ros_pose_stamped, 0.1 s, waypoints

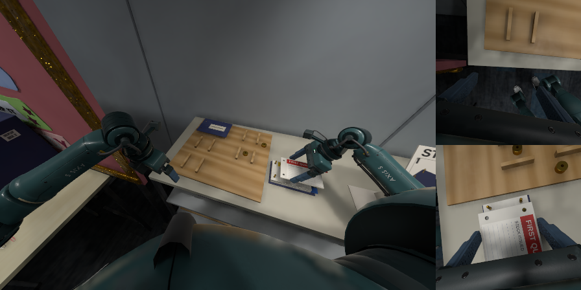R 378 -378 59, 24 41 -88, 86 -51 -1, 104. L 423 105 123, 16 -13 -98, -65 -76 0, 110. Base. Camera 109 -17 520, 70 -15 -70, -21 -98 0
right_pose: {position: {x: 0.3777, y: -0.3784, z: 0.0591}, orientation: {x: -0.844, y: -0.478, z: -0.210, w: 0.124}}
right_gripper: {position: 0.1042}
left_pose: {position: {x: 0.4227, y: 0.1050, z: 0.1225}, orientation: {x: 0.933, y: -0.344, z: 0.098, w: 0.034}}
left_gripper: {position: 0.1100}
base: {forward: 0.0000, left: 0.0000, turn_left: 0.000}

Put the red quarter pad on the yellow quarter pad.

right_pose: {position: {x: 0.3813, y: -0.3710, z: 0.0591}, orientation: {x: -0.844, y: -0.478, z: -0.209, w: 0.124}}
right_gripper: {position: 0.0950}
left_pose: {position: {x: 0.4228, y: 0.1052, z: 0.1218}, orientation: {x: 0.931, y: -0.349, z: 0.099, w: 0.038}}
base: {forward: -0.0003, left: -0.0005, turn_left: 0.000}
